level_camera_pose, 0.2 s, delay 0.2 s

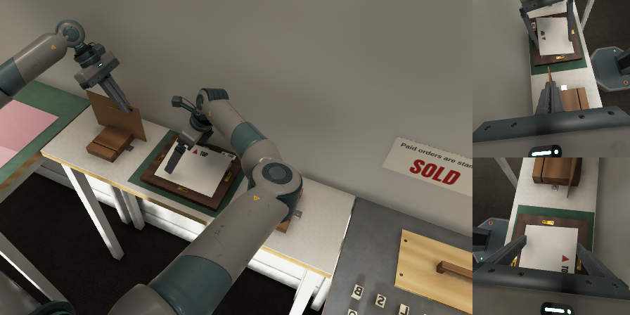R -159 853 733, -42 91 7, 41 12 90, 128. L -331 760 844, 45 86 -21, -42 0 -91, 2. Base. Camera 897, 1 76 65, 100 -2 0
R460713433458591507541512590128 L417690461545586479458500409002 B500500500

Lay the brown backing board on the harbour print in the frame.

R461713435458591507541512590128 L417690461545586479458499409000
